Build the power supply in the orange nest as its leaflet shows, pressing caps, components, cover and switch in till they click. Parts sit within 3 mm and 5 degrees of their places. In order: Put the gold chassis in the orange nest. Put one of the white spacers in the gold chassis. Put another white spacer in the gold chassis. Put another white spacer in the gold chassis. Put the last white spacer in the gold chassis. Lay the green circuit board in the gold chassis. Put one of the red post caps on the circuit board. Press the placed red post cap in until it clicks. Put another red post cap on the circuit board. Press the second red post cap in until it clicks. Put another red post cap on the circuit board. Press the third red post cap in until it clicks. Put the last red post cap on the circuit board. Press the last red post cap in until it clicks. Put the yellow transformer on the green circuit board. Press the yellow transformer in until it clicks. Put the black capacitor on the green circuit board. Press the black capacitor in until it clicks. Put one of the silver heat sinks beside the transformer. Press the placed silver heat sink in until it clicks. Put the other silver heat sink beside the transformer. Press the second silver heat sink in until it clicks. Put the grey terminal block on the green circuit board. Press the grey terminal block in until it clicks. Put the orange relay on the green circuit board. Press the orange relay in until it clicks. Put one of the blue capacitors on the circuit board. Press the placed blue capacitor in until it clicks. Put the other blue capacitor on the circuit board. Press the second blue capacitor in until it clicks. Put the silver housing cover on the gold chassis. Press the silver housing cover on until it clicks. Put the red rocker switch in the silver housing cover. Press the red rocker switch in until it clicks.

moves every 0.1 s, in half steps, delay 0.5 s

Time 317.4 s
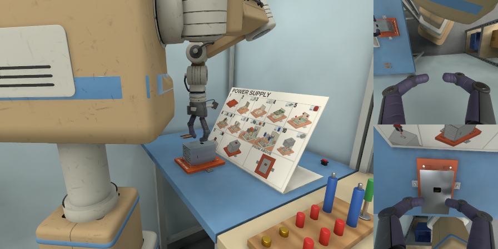C515 R511563422500600500545500411036t500473631i500526631e554465410 L412480424500600500409500459025t500521630i500480630e359413408

hold
R499500497
hold
hold
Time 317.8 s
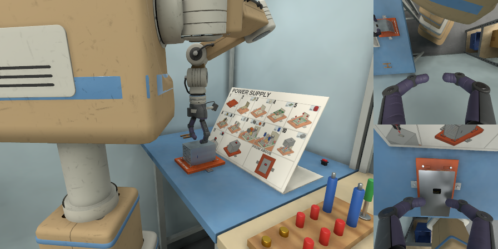C515 R511565422500600500545500411036t500473630i500526631e554467410 L412480424500600500409500459025t500521630i500480630e359413408

hold
R499500497
R499506497
R499510497
R499512497
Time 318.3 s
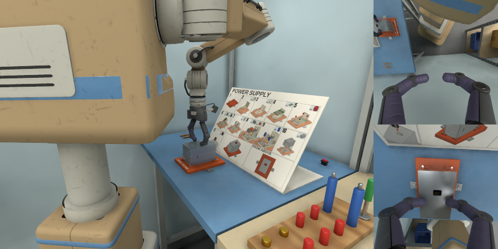C515 R511567422500600500545500411036t500473630i500526631e554467410 L412480424500600500409500459025t500521630i500480630e359413408

R500516496
R500520494i500499501
R500522494t500506499i500491498
R499522493t500512497i500481494
R500522494t500518494i500472488
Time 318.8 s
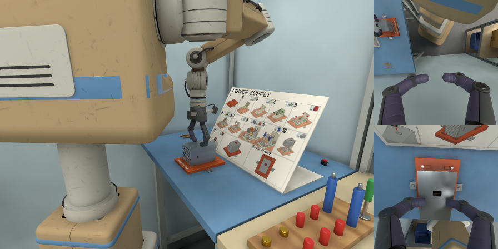C515 R511567422500600501545500411036t500473629i500526629e554468410 L412480424500600500409500459025t500521630i500480630e359413408

Rt500516495
Rt500507501i500491498
Rt500499504i500505506
R503508488t500496505i500511509
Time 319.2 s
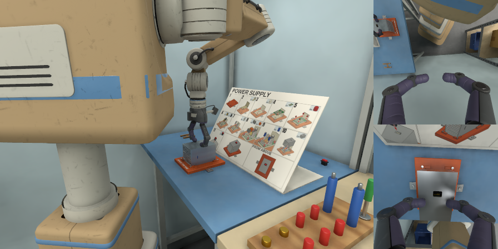C515 R510569422500600502545502411028t500476626i500521626e554469410 L412480424500600500409500459025t500521630i500480630e359413408

R500492494t500494506i500513509
R498476499t500491507i500516509
R497466503t500490507i500515506
R499464497t500493503e499470497
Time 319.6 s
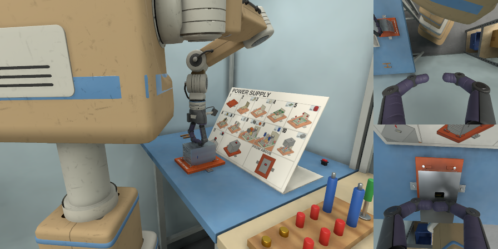C515 R510570422499600502545502411000t500487622i500502618e554470410 L411480424500600500409500459025t500521630i500480630e359413408

R500470496
R500478494
R500488496
hold
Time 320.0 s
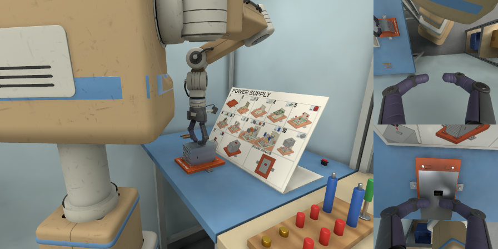C515 R510566422500600500545500411022t500479629i500518629e554467410 L412480424500600500409500459025t500521630i500480630e359413408

hold
hold
hold
hold
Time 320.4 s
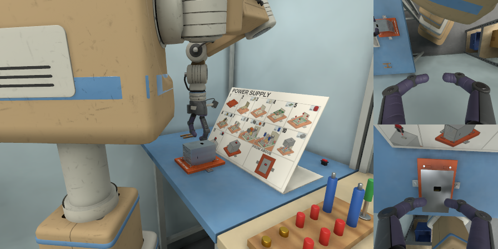C515 R511561421500600501545501411032t500475630i500524630e554463409 L412480424500600500409500459025t500521630i500480630e359413408

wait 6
R503484493500510500500
R509470484500520500500
R513458475498530499500
R516452472498538499500
R514460478498532499500
R506474485498518499500
